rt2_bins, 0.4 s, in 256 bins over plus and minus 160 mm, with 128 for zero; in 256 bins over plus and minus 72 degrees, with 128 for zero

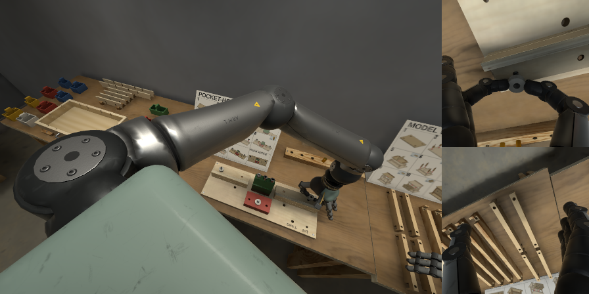R 518 -433 121, 0 0 -100, 0 100 0, 126, tips 0 -75 145, 23 74 147, 0 74 147, -23 74 147. L 540 -58 59, 0 2 -100, 0 100 2, 18, tips 0 20 129, 23 -89 140, 0 -15 130, -23 -89 140. Base. Head 42 53. Camera 112 46 733, 45 41 -80, 67 -75 0

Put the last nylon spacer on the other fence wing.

0 128 128 128 128 128 128 0 128 128 128 128 128 128 128 128 128 128 128 128 128 128 122 128 128 128 249 128 128 128 128 128 128 128 128 128 128 128 128 128 128 128 128 128
